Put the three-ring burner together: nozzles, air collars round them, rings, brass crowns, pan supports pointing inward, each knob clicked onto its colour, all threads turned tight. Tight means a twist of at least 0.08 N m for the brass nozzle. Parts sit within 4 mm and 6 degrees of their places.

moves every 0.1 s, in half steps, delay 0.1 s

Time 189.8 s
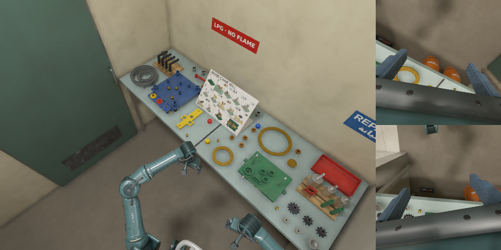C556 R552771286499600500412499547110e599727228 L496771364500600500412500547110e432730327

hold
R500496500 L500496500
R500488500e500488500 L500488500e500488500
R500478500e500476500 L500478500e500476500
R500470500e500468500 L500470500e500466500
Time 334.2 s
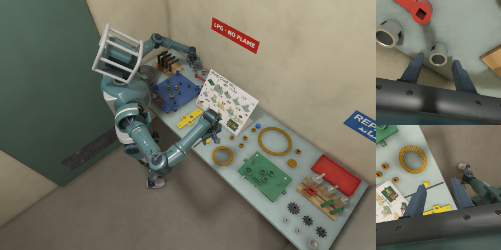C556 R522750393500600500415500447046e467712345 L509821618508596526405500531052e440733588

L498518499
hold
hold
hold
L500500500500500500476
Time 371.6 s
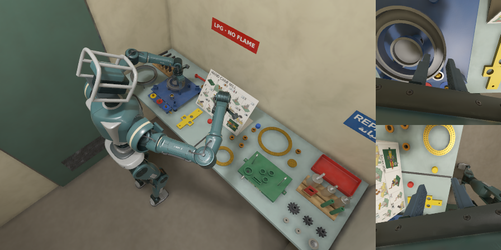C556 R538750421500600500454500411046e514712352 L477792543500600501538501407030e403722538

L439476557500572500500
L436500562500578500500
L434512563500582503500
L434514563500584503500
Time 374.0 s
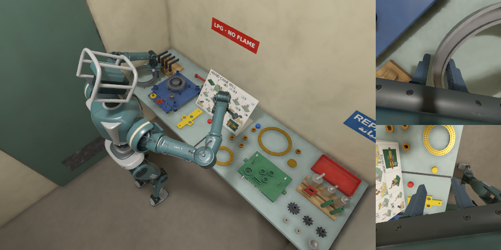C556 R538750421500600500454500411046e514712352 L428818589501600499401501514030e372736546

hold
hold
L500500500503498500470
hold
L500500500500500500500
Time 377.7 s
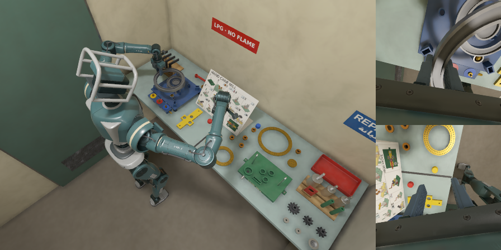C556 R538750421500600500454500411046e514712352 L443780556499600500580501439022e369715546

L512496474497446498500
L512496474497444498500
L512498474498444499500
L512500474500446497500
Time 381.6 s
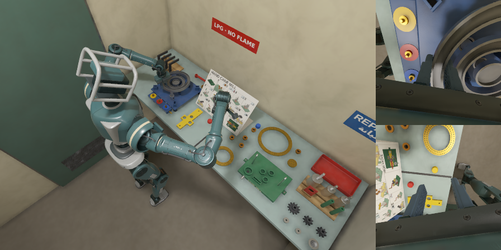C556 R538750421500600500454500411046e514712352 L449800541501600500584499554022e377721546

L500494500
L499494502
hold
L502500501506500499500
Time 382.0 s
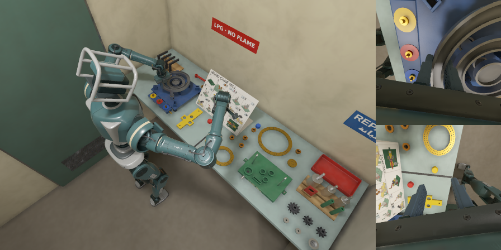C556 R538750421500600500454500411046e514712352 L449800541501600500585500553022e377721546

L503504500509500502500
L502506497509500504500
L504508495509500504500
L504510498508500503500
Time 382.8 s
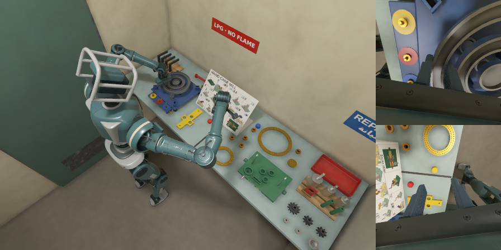C556 R538750421500600500454500411046e514712352 L449803541496600507585500553022e382721545

hold
hold
hold
L501500498498500499510
L501502498498500499508
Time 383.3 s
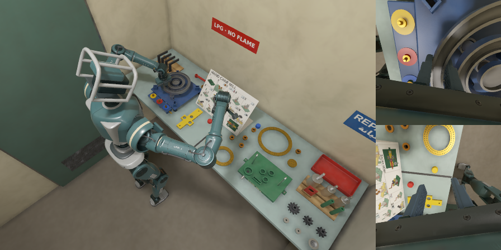C556 R538750421500600500454500411046e514712352 L449804541496600507585500553022e382721545

L500502500
L499500502500500500500
L499484502
L500454500500504500500
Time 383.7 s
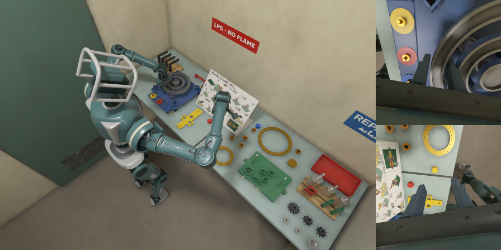C556 R538750421500600500454500411046e514712352 L449803541496600507585500553030e382721545

L505442496500518500500
L513458490497546500500
L518478486496568499500
L520490487496574499500
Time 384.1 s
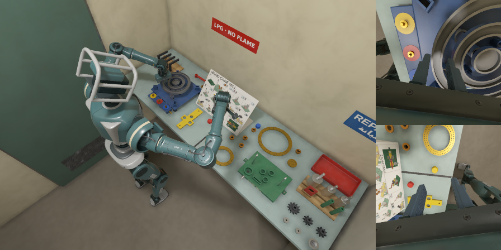C556 R538750421500600500454500411046e514712352 L451794539498600506595500530030e381717545

L518494486496574499500e510494497
L517494485497574500500
L518494486497572500500
L517496488496566502500
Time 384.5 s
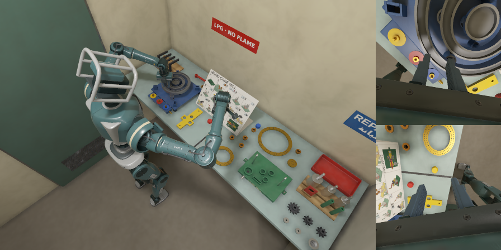C556 R538750421500600500454500411046e514712352 L455792536501600504597500474030e383717545

L512498487496558502500
L510496490497546500500
L506496495499532502500
L504498498500516500500
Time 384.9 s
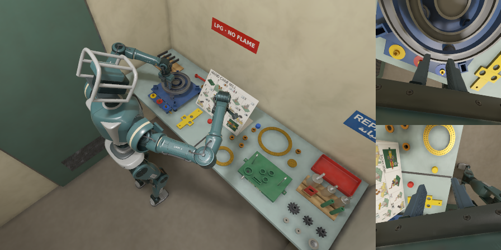C556 R538750421500600500454500411046e514712352 L458791534501600500579500438030e385718544

hold
hold
hold
B502498497
B505494490
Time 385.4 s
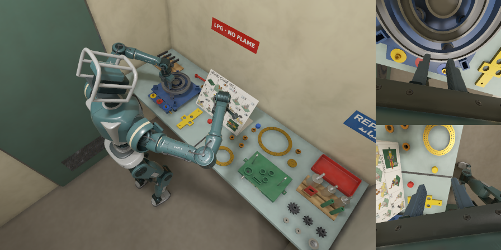C556 R538750421500600500454500411046e515712351 L458791534501600500576499435030e386718544

B508490483
B511485476
B514481469
B517477462
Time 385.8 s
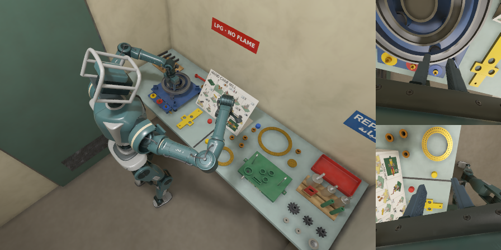C556 R544750411500600500448500414046e517712342 L472791529501600500572499431030e403718543

B520473456
B522470452
B523468448
B525466444
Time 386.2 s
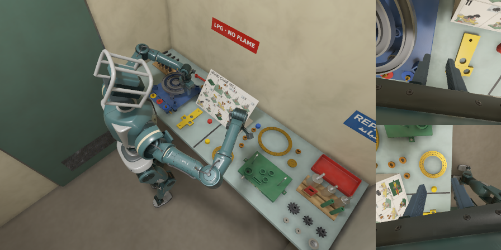C556 R557750388500600500437500422046e520712321 L502791514501600500562499421030e437718538

L498500499 B526464441
B527462439
B527462438
B527462438
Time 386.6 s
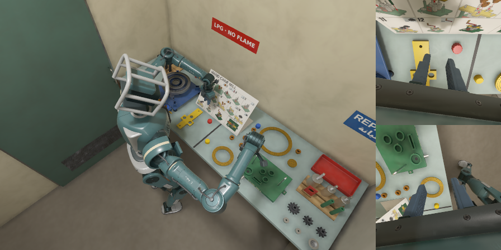C556 R568750354500600500424500435046e520712295 L537791488501600500546499411030e479718523

B526463440
B526464441
B525465443
B524467447
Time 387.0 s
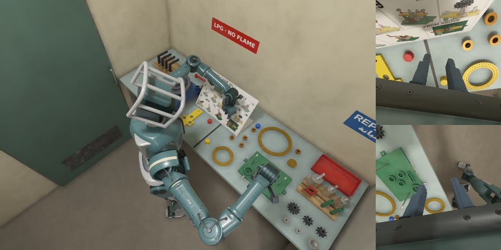C556 R573750319500600500413500451046e514712270 L567791456501600500528500404030e516718502

B522470451
B520474457
B517477463
B514481469
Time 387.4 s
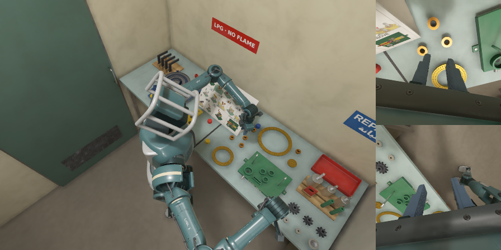C556 R572750290500600500407500464046e508712252 L587791428501600500514500401030e541718482

B511485475
B508490482
B505494490
hold
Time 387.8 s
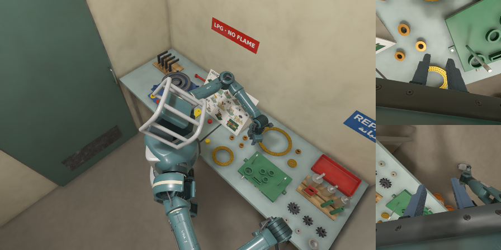C556 R570750277500600500404500471046e504712245 L594791413501600500507500400030e551718472

hold
hold
hold
hold
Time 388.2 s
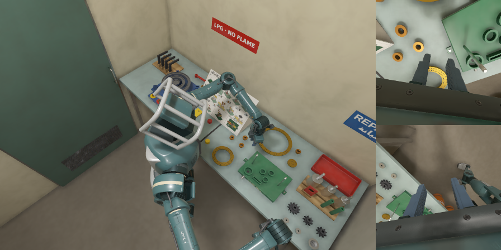C556 R570750277500600500404500471046e504712245 L594791413501600500507499400030e551718473

L517516508500524500503
L535534517500550500500
L546546522502566501500
L552550524503576500500
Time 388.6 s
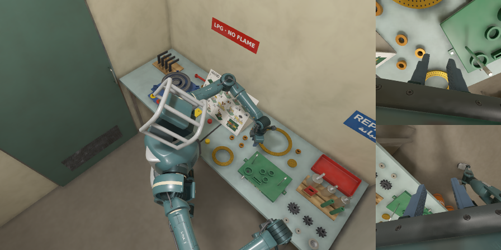C556 R570750277500600500404500471046e504712245 L599796415501600499482499402033e552722470

L553554526501580498500
L553552526500580500500
L551550526500576500500
L546546522501570498500
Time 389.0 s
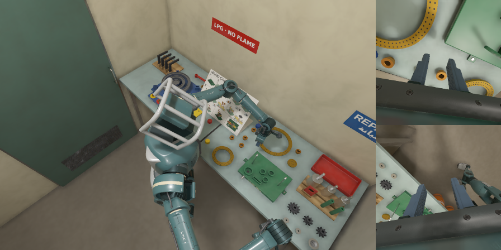C556 R570750277500600500404500471046e504712245 L611807421500600499430499429033e555731465

L539538517501558498500
L530528513500544500500
L517516508500526500500
L503504502
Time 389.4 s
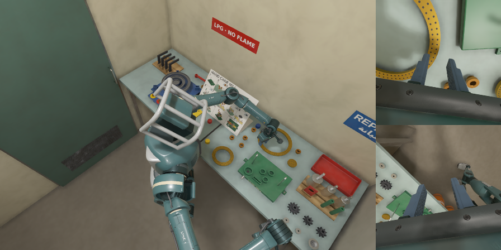C556 R570750277500600500404500471046e504712245 L619815424499600499408499462033e557736459

hold
hold
L505526504
L510552507
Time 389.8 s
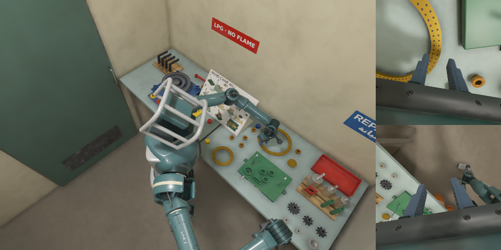C556 R570750277500600500404500471046e504712245 L620816424500600499407500463033e557737458

L506552505
L503538502
L500520500
hold
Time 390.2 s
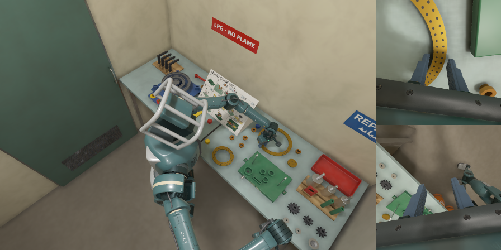C556 R570750277500600500404500471046e504712245 L621826425500600499407499463033e557743454

hold
L500500500
L500500500500500500467
hold
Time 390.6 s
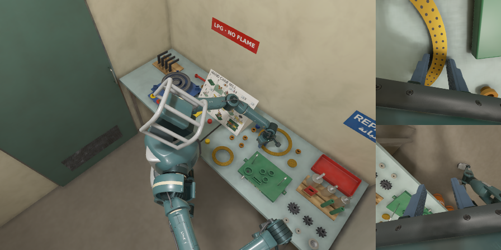C556 R570750277500600500404500471046e504712245 L621826425500600499407500463027e557743455

hold
hold
L500496500
L500470500
L501434498
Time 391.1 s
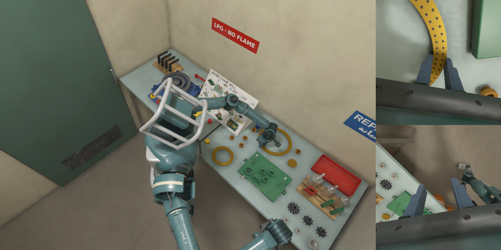C556 R570750277500600500404500471046e504712245 L620826425499600499407499463022e557742455

L506400499
L506378499
Re500500500 L504372501e496428525
L502372501e495428519
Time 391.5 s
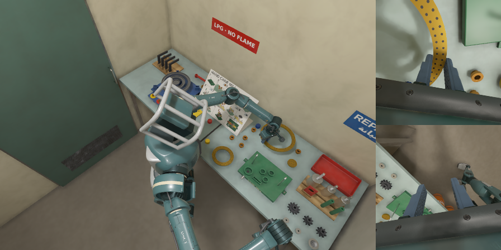C556 R570750277500600500404500471046e504712245 L621803425499600499407498463022e557728461

L498374503502498497500
L494374508501494496500
L484378518500488497500
L473382529501482498500
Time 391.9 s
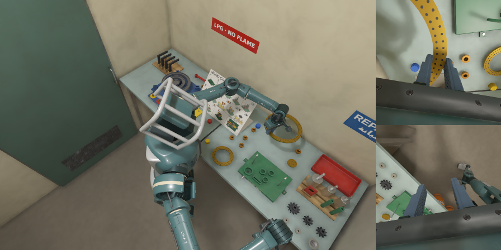C556 R570750277500600500404500471046e504712245 L619776426499600499408499460022e554715466

L458394541501474498500
L445408556501466498500
L432428569500460497500
L422446579500454497500e425480581
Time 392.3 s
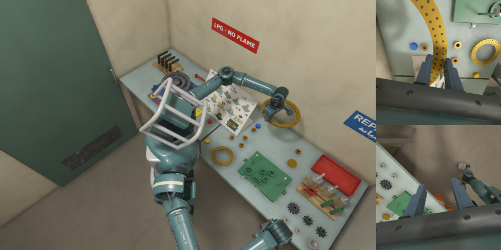C556 R570750277500600500404500471046e504712245 L609754437499600499420499440022e543706480

L417468583501450498500e421492578
L416482584503448500500e412506576
L417492583503450500500
L422498579502454501500
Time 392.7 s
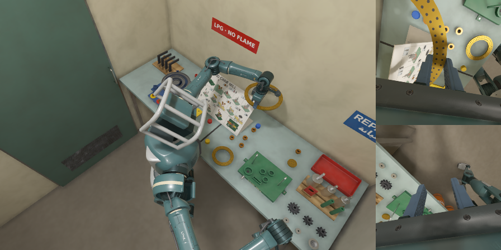C556 R570750277500600500404500471046e504712245 L590748456500600499449499414022e525707497

L436500564502462501500
L451500548503472500500
L475498526503486500500
L494498508503496500500
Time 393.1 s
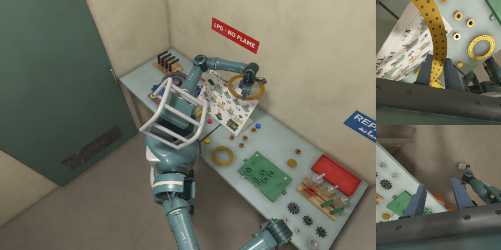C556 R570750277500600500404500471046e504712245 L577748468500600498472498404022e513712504

hold
L500498500504500498500
hold
L500498500504500498500
